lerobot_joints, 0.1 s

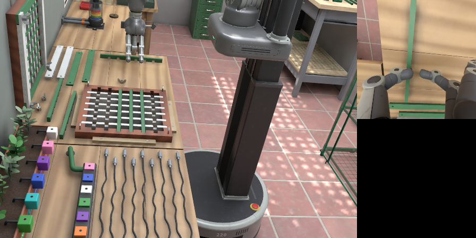R joints 69 58 38 109 -68 42 -98, 456 -295 830, -1 4 -100, -6 100 4, 13, tips 0 -19 158, 30 123 159, 0 17 160, -30 124 157. Torso joints 849. Base. Camera 512 1468 1600, -16 -83 -54, -99 10 13
{"j1.pos": 68.7, "j2.pos": 58.2, "j3.pos": 37.7, "j4.pos": 108.8, "j5.pos": -68.2, "j6.pos": 42.2, "j7.pos": -98.5, "grip.pos": 9, "thumb_x.pos": 0.0, "thumb_y.pos": -19.4, "thumb_z.pos": 158.0, "index_x.pos": 30.3, "index_y.pos": 122.8, "index_z.pos": 158.8, "middle_x.pos": 0.0, "middle_y.pos": 16.9, "middle_z.pos": 160.1, "ring_x.pos": -30.3, "ring_y.pos": 124.1, "ring_z.pos": 157.1, "t1.pos": 849.2, "forward.pos": 0.0, "left.pos": 0.0, "turn_left.pos": 0.0}

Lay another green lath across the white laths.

{"j1.pos": 69.0, "j2.pos": 58.9, "j3.pos": 36.6, "j4.pos": 106.9, "j5.pos": -67.7, "j6.pos": 41.7, "j7.pos": -97.1, "grip.pos": 9, "thumb_x.pos": 0.0, "thumb_y.pos": -19.4, "thumb_z.pos": 158.0, "index_x.pos": 30.3, "index_y.pos": 125.2, "index_z.pos": 156.7, "middle_x.pos": 0.0, "middle_y.pos": 17.0, "middle_z.pos": 160.1, "ring_x.pos": -30.3, "ring_y.pos": 123.6, "ring_z.pos": 157.7, "t1.pos": 849.3, "forward.pos": 0.0, "left.pos": 0.0, "turn_left.pos": 0.0}
